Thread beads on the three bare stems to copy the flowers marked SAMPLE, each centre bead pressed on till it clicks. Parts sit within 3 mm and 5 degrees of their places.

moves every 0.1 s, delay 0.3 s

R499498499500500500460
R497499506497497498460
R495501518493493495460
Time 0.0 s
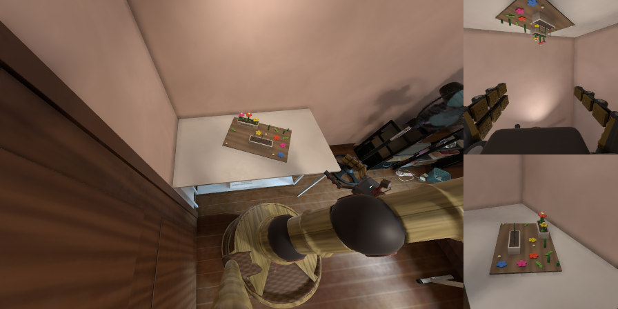C559 R617660329447507584415499447132e612560264

R493503531489489491500
R491504541486486487500
R489505546484485485460
R489505547485484483460
R490504546486484482460
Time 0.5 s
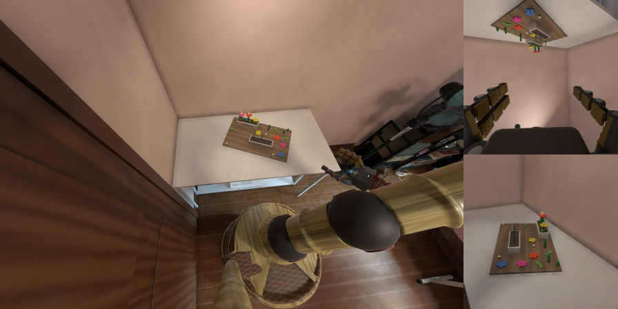C559 R615662341436526572425499434122e606555275

R491503546487484481460
R491503546489484481460
R491504546490484480460
R491504547491484479460
R491503547493484479460
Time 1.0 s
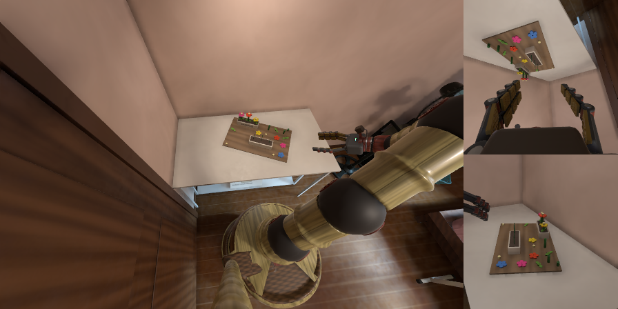C559 R610665367433563539449499414077e594551294

R491504546494484478500
R492504547495484478500
R491503547497484478500
R491503547498483478500
R492503546500484478500
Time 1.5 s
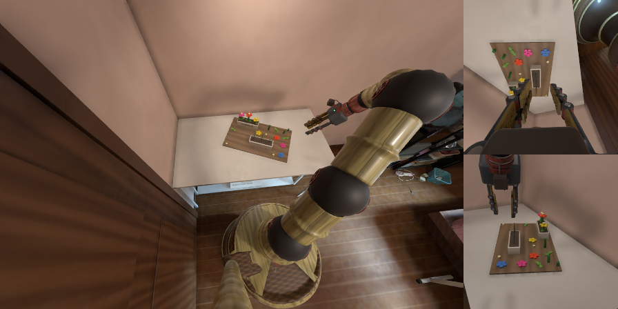C559 R606668393456589509478499402032e583555313

R493503544501485479500
R493502536502487482500
R495501527502490486500
R497501515502493491500
R499500505
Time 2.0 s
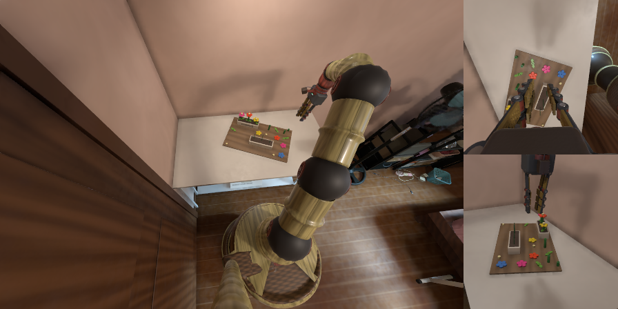C559 R603671418492600499507500400028e571562327

hold
hold
hold
hold
R499498498
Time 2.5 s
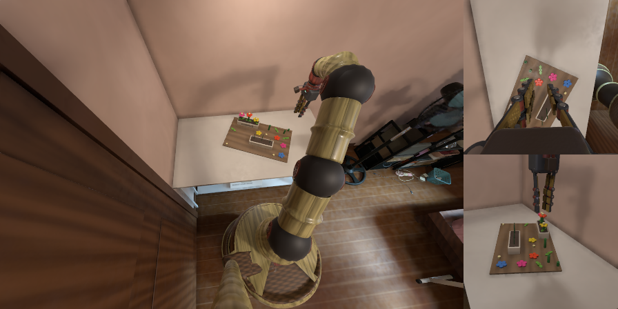C559 R602671422500600500513500401028e568563330

R498497496
hold
hold
hold
hold
R500500499
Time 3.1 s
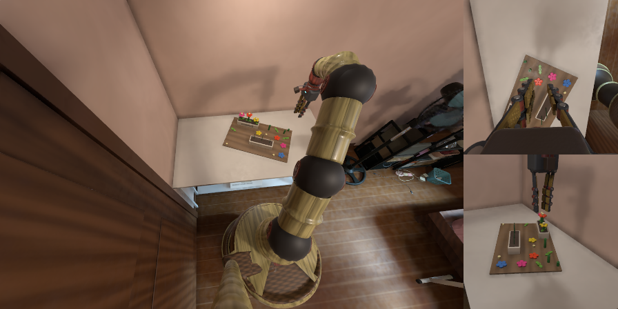C559 R602671422500600500513500401028e568562329

R499503499e501510506
R499507498e501515506
R499512498e501520505
R499516498e501523505
R499521499e501526506
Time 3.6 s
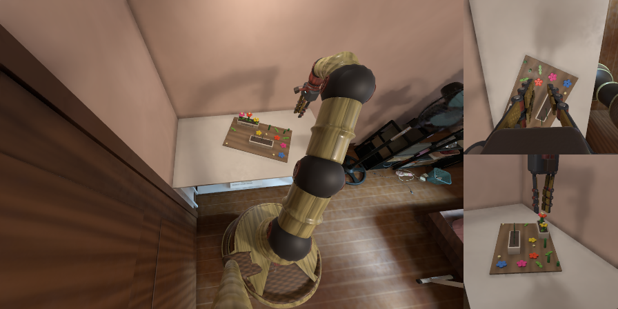C559 R602671422500600500513500401028e568563330

R499523499500500500500e501527507
R499520499e501525506
R499515499e501522504
R499513498e501522504
R499516498e501523505
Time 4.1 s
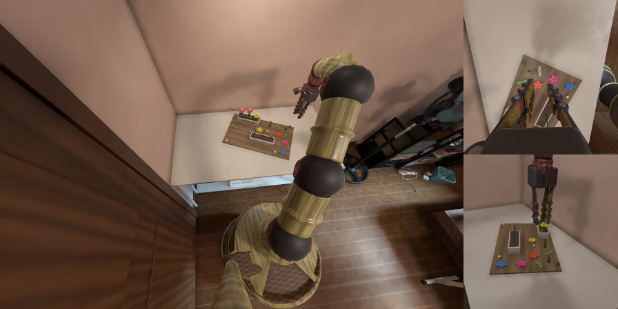C559 R602673422500600500513500401028e569563330

R500516498e501523505
R500515499e501523505
R499515499e501523504
R499518499e501524505
R499516499e501523505
